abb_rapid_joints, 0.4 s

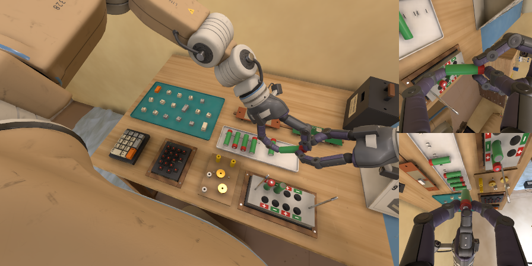R joints 107 34 -106 110 -39 16 -5, 383 -48 170, 1 64 -77, -100 1 0, 12, tips 0 -14 146, 0 14 146. L joints 109 24 -124 107 -9 12 -90, 381 -23 156, 0 -77 -64, 0 -64 77, 59, tips 0 38 146, 0 -38 146. Torso joints 465. Base. Head 35 56. Camera 84 41 522, 46 32 -83, 57 -82 0
T_ROB_R: MoveAbsJ [106.8,34.1,-105.6,110.4,-38.6,15.9,-5.1], vmax, fine, tool0;
T_ROB_R: g_MoveTo 11.9;
T_ROB_R: Set_thumb [0.0,-14.2,145.6];
T_ROB_R: Set_index [0.0,14.3,146.1];
T_ROB_L: MoveAbsJ [109.2,23.6,-123.6,107.3,-9.3,11.9,-90.0], vmax, fine, tool0;
T_ROB_L: g_MoveTo 58.9;
T_ROB_L: Set_thumb [0.0,37.6,145.7];
T_ROB_L: Set_index [0.0,-37.9,146.4];
Set_torso [464.9];
Set_base [0.0,0.0,0.0];
Set_head [34.9,55.6];

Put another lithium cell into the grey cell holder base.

T_ROB_R: MoveAbsJ [107.0,34.1,-105.6,110.7,-38.8,15.7,-5.0], vmax, fine, tool0;
T_ROB_R: g_MoveTo 0.0;
T_ROB_R: Set_thumb [0.0,2.2,138.4];
T_ROB_R: Set_index [0.0,-8.3,135.3];
T_ROB_L: MoveAbsJ [110.6,25.5,-123.7,108.3,-9.9,13.0,-90.0], vmax, fine, tool0;
T_ROB_L: g_MoveTo 66.7;
T_ROB_L: Set_thumb [0.0,42.3,145.7];
T_ROB_L: Set_index [0.0,-42.5,146.4];
Set_base [0.0,0.1,0.0];
